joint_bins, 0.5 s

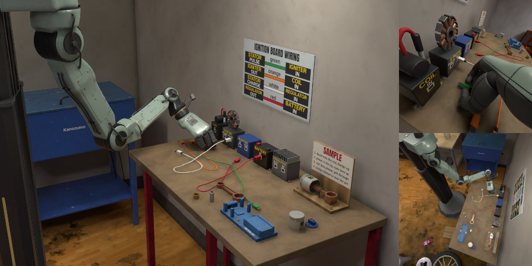R joints -44 22 85 -45 -97 108, 611 290 -2, 39 14 -91, 41 -91 3, 8, tips 23 37 128, 24 76 130, 8 52 89, -13 48 80. Torso joints 564. Base. Camera 217 -1505 734, 18 92 -35, 98 -19 0

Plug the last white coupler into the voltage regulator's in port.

128 128 128 128 128 128 6 128 132 128 129 124 128 128 128 128 128 128 128 128 128 128 128
